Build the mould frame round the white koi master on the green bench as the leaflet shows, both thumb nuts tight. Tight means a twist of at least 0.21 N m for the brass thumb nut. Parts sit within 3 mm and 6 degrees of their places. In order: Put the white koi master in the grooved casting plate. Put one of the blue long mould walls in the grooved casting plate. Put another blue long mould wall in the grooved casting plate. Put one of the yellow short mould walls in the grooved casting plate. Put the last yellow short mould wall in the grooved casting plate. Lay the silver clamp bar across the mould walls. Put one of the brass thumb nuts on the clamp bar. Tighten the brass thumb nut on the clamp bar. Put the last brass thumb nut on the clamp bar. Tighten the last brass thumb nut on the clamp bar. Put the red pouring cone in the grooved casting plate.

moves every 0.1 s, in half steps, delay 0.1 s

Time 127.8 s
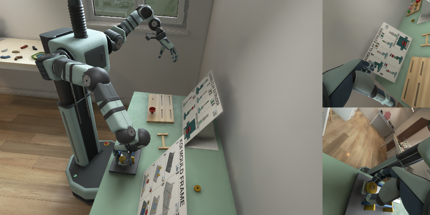C537 R471674383500600501412500548035t513515604i520562605m505563605r491534556e452588403 L521615522500600500410500544081t513510603i518411604m503411605r489410602e477568594

hold
hold
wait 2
R496500501
R497502503
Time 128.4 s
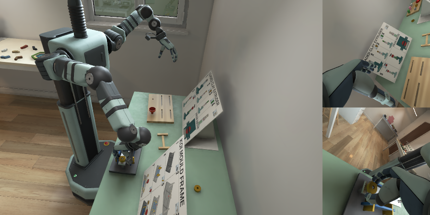C537 R471674383500600500412500547035t513515604i520562605m505563605r491534556e452588404 L520615522500600500410500544081t513510603i518411604m503411605r489410602e477568594

hold
hold
Ri500501500
Rt500503500i500497500m500496500
Rt500505500i500496500m500495500
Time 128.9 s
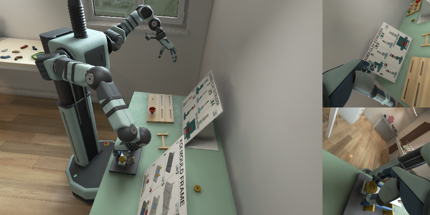C537 R471674383500600500412500547034t513516604i520562605m505562605r491534556e452588404 L520615522500600500410500544081t513510603i518411604m503411605r489410602e477568594

Rm500495500
Rt500504500i500496500m500495500
Rt500503500i500496500m500501500
Rm500501500
Ri500499500m500497499r500500499
